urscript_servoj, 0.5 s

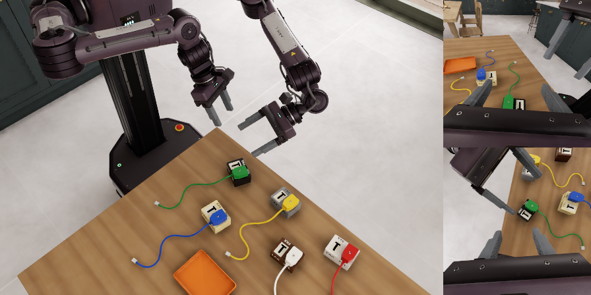R joints 106 20 -97 100 -74 -6 150, 530 3 1007, 37 13 -92, 34 -94 0, 58. L joints 87 12 -116 33 -31 83 -137, 627 17 972, -31 -85 -42, -94 34 0, 93. Torso joints 712. Camera 1100 -455 1816, -47 37 -80, 64 77 -2
servoj([1.8453, 0.3550, -1.6994, 1.7404, -1.2930, -0.1048, 2.6129]) # right
rq_move(121) # right
servoj([1.5243, 0.2076, -2.0186, 0.5819, -0.5431, 1.4510, -2.3853]) # left
rq_move(39) # left
set_torso([0.712])

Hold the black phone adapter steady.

servoj([1.8510, 0.3541, -1.6942, 1.7395, -1.2985, -0.0989, 2.6138]) # right
servoj([1.5340, 0.2144, -2.0156, 0.5950, -0.5452, 1.4479, -2.3796]) # left
set_torso([0.659])
